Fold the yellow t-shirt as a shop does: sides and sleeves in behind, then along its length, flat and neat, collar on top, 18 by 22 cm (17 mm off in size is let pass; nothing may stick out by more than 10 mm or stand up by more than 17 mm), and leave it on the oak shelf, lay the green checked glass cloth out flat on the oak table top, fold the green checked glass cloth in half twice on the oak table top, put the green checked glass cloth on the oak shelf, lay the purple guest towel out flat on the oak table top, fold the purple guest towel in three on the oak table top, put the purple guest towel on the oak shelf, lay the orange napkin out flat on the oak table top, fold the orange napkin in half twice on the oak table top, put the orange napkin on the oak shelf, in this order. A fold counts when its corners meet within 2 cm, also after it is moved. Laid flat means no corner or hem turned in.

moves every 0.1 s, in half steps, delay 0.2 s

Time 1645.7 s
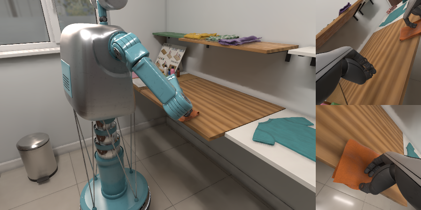C524 R528631507485598490593517531030t515525625i522569625m504570625e515581430 L485600590526597498404526509000t513453620i524452625m503450626e384552625

R487502494499510502500
R488504496499508502500m500499501 Lm499500501
R492504497
R494504498499502502500
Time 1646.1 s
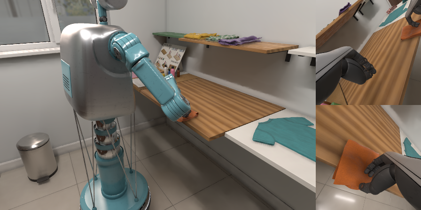C524 R526631506485598491596517524030t515525625i521569626m504570625e513583430 L485600590526597498404526509000t513453620i524452625m503450626e384552625

Ri500501500m500500499
hold
hold
Lm501500500
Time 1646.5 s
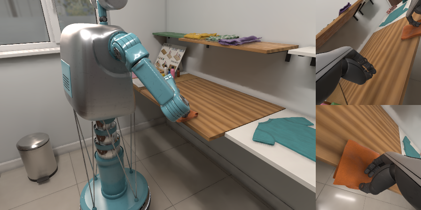C524 R525631506485598492596517522029t515525625i521569626m504569625e513583431 L485600590526597498404526509000t512453621i524452625m502450626e384552625

Rt500497500i500503500m500503501
R500502500t500492500i501509500m500508501
R500500500t500491500i501512499m500509500
R501496498i501513500m500508500
R501494498i500510500m500506500
R498492499500496500500i500506500
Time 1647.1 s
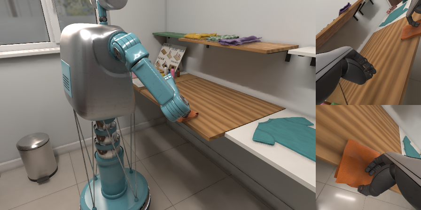C524 R525631506484598491596517522044t515517625i521577625m504576625e513583431 L485600590526597498404526509000t513454621i524452625m503450627e384552625

R494492498500494497500i500501500m500501500
R490494498501492496500i500496500m500499500
R490496498502490497500i500494500
R490498498501488498500
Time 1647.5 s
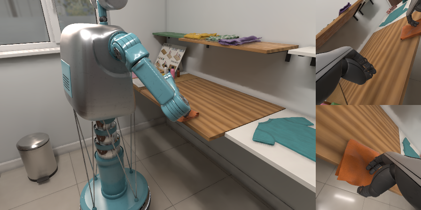C524 R524630505486599491596516525052t515515625i521584625m504580625e513583430 L485600590526597498404526509000t513454621i524452625m503450627e384552625

R489498495501488496500m500499500
R491500496503490492500
R492502497505492489500
R495504497506492485500
